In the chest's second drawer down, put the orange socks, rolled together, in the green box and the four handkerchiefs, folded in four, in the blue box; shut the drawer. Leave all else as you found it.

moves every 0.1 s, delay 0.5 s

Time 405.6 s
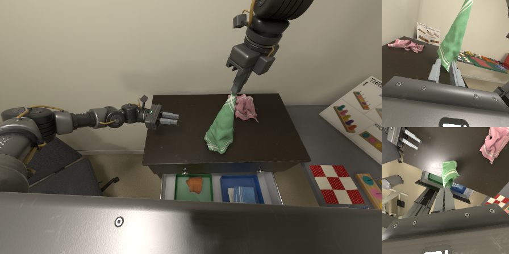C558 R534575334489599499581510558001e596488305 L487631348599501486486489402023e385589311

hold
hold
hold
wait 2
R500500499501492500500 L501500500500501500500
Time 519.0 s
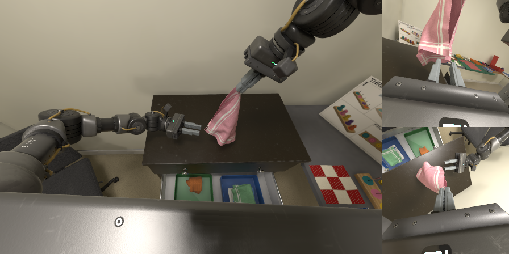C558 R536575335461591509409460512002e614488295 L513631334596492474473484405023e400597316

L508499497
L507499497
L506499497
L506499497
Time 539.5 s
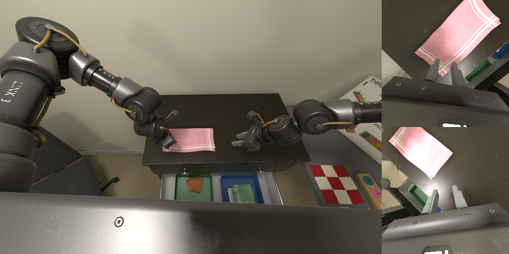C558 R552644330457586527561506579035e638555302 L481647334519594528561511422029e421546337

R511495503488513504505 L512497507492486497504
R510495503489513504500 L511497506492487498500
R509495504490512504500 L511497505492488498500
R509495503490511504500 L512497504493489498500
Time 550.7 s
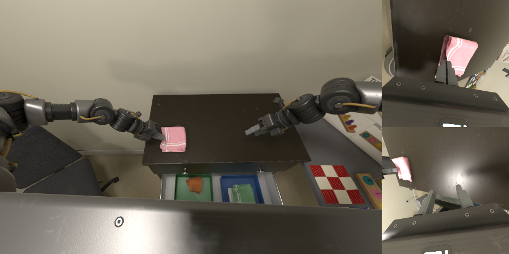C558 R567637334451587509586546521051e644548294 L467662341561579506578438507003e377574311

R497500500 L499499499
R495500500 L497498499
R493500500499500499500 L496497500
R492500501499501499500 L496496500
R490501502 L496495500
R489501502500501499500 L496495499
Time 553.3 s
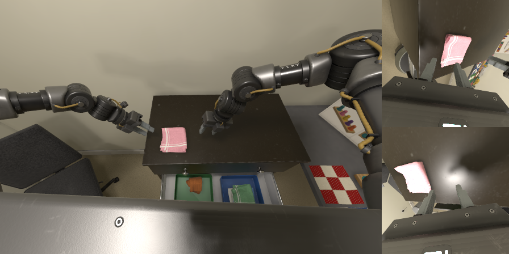C558 R514646340474596502596526508051e583550333 L451646342562579498579438497044e367561305

R481521500500500495500 L476481493500507500500
R485519500501500496500 L478484493500506500500
R492511501 L487490496
hold
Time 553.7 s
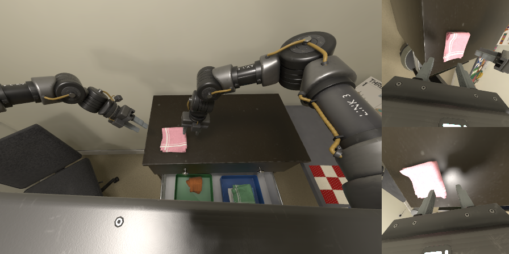C558 R496651341484599499599516504051e561554333 L443639342561579492578438490055e364556303

R502500501 L501499500
R502500500
hold
R500501500
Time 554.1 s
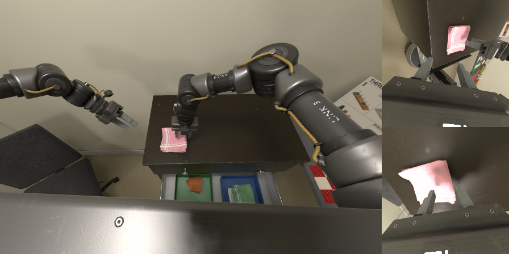C558 R490659341490599499599510504051e550559332 L435633340561578488577438484060e361552299

R500502500
R501504500
R502506501
R503507501
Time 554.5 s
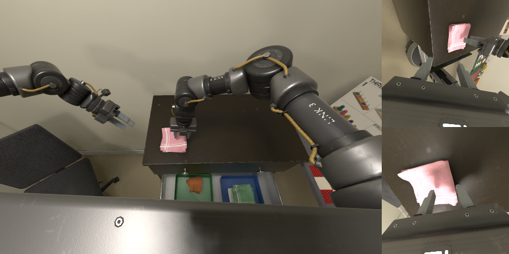C558 R490659341489599500599511504051e549559332 L435632339561579487577438484060e360552299

R503507501
R502506500
R501505500
R501503500
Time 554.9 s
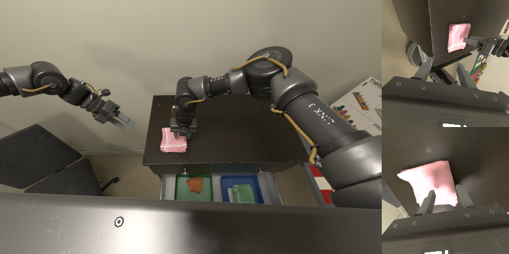C558 R490660342489599500599511504051e550560332 L435632339561579487577438484060e361552299

hold
R500500500500501500500
R500500500
hold
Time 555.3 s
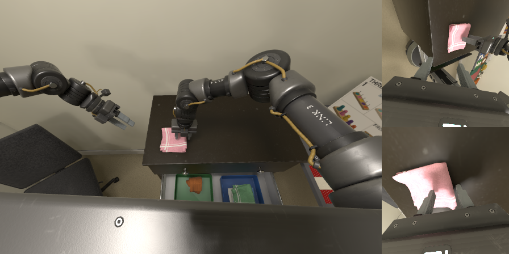C558 R491663342489599500599511504051e550562331 L435632339561579487577438484060e361552299

hold
R500503500
R500505500
R500506500
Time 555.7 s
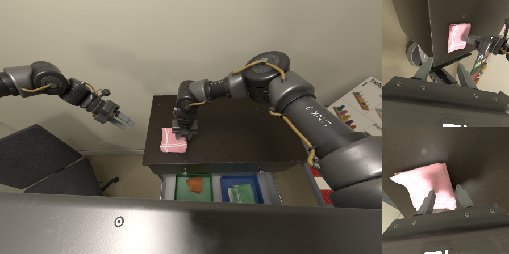C558 R491663342489599500599511504051e550562331 L435632339561579487577438484060e361552299

R500505500
R500504499
hold
R500501500
R500501500500500500460
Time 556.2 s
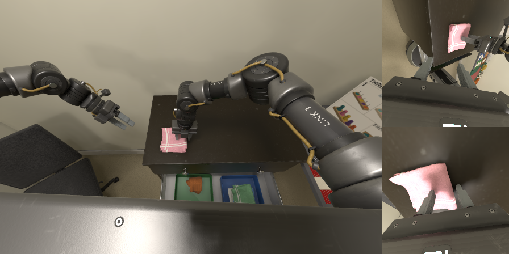C558 R491665342490599500599510503051e550563331 L435632339561579487577438484060e361552299

R500501500500500500460
R500501500500500500460
R500501500500500500463
hold
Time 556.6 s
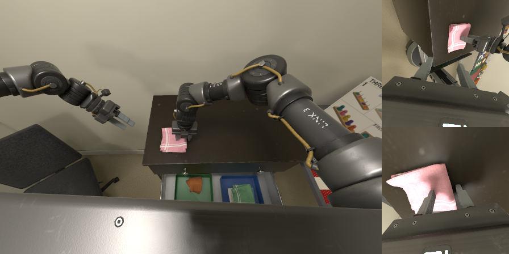C558 R491666342490599500599510503051e549564331 L435632339561579487577438484060e361552299

hold
hold
R500504499
hold
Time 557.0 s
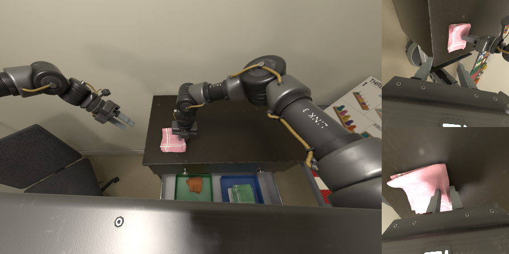C558 R491666342490599500599510503010e549564331 L435632339561579487577438484060e361552299

hold
hold
hold
R500498500
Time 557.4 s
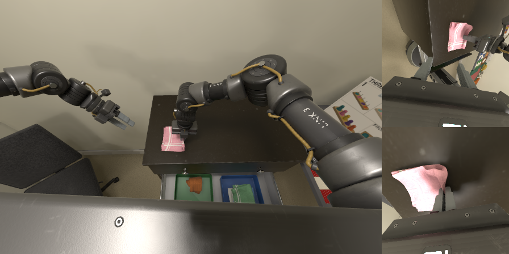C558 R491665342489599500599511503004e549564331 L435632340561579487577438484060e361552299

R499496499499499501500
R499493499
R499490499500500502500
R498485499500500502500
R497483499500500502500
R496482499499500502500
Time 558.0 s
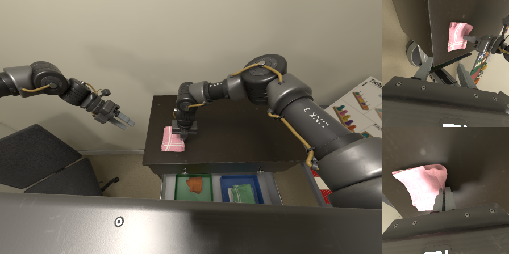C558 R491664342489599499599511504003e550563331 L435632340561579487577438484060e361552299

R496482499500500502500
R495481499500500503500
R493480498500500504500
R492478498500501504500
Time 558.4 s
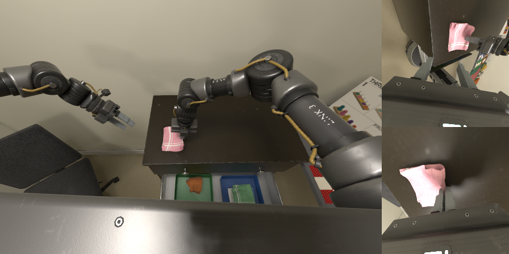C558 R490659342487599499599514504003e552560332 L435632339561579487577438484060e361552299

R491477497501501504500
R492478495501501504500
R495480495502500504500
R498481493502500504500
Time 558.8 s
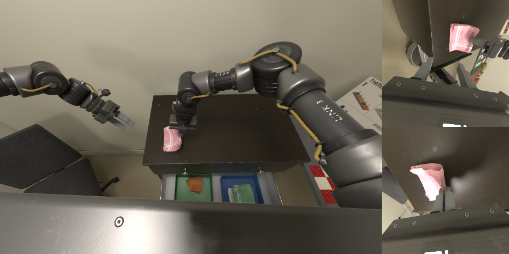C558 R487651341482598499598518504003e554556333 L435632339561579487577438484060e361552299

R500482491502500505500
R501483489502500505500
R502485489502500504500
R501487490502500503500
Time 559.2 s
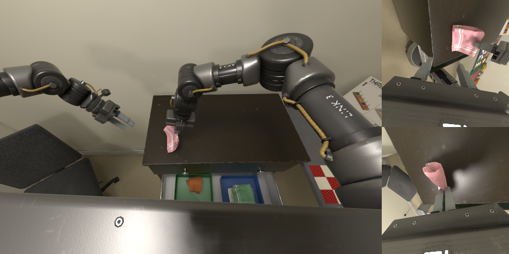C558 R485643340478597501597522503003e557551333 L435632339561579487577438484060e361552299

R501489492501500503500e508491500
Re505494500
hold
R501500500
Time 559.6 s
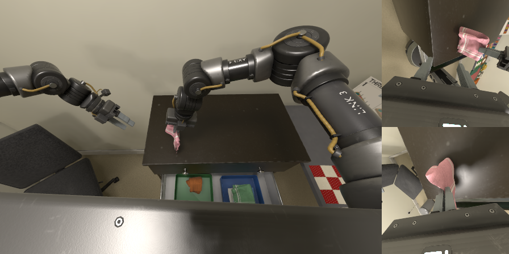C558 R485636335471596504596529504003e562548334 L435632339561579487577438484060e361552299

hold
hold
hold
R500500499501500500500
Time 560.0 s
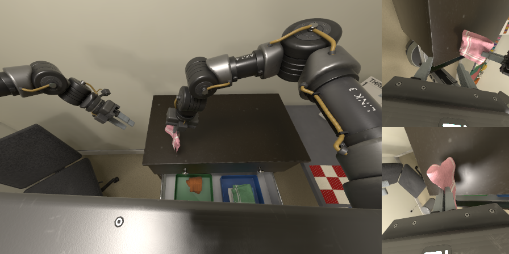C558 R485633334469595505595531504003e564546334 L435632340561579487577438484060e361552299

hold
hold
hold
hold
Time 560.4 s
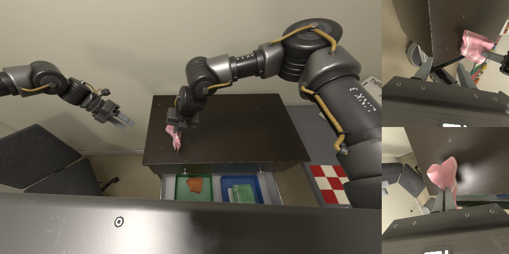C558 R485633334469595505595531504003e564546334 L435632340561579487577438484060e361552299

hold
hold
R503499493500500502500
R506498485501500503500
R509496477501500504500
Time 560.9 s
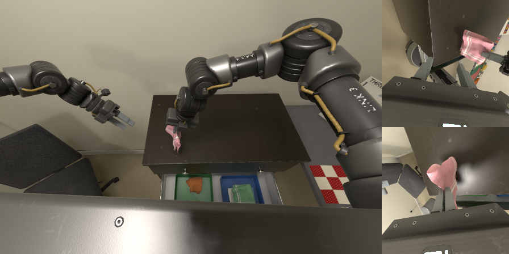C558 R485633334469595506595531504003e564546334 L435632339561579487577438484060e361552299

R511495472501499504500
R513495468501499505500
R513495466502499506500
R514496466502500506500
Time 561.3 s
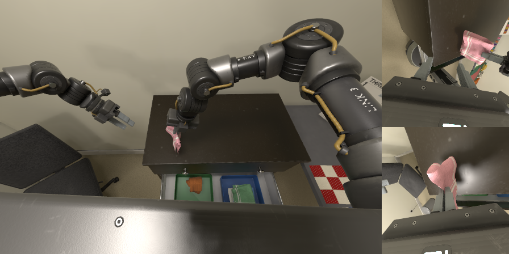C558 R487633330467594506594533505003e567546334 L435632339561579487577438484060e361552299

R514497465501500505500
R515500465500500505500
R515503465500499505500
R515508463500499505500e505515498
